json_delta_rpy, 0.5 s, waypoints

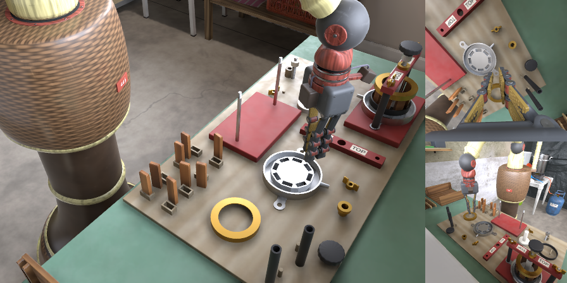R 706 -149 947, 0 0 -100, 58 -81 0, 15. Camera 663 -780 1530, -19 70 -69, 96 26 0

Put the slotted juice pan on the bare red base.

{"arm": {"position": {"x": 6.5, "y": 4.0, "z": -108.1}}}
